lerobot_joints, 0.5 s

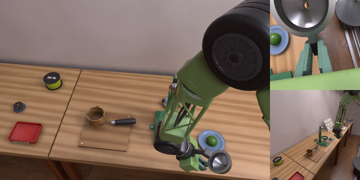R joints -18 55 116 -33 47 -8, 653 87 97, -35 -53 -77, -84 55 0, 13. Torso joints 816. Base. Camera 438 476 953, 60 -28 -75, -43 -90 -1
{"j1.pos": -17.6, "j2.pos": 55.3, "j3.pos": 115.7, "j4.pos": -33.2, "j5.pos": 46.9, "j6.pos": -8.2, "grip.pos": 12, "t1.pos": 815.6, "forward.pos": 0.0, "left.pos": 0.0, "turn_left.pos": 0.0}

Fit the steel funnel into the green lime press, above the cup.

{"j1.pos": -17.6, "j2.pos": 53.1, "j3.pos": 116.1, "j4.pos": -36.1, "j5.pos": 44.2, "j6.pos": -16.7, "grip.pos": 0, "t1.pos": 815.7, "forward.pos": -0.1, "left.pos": -0.1, "turn_left.pos": 0.0}
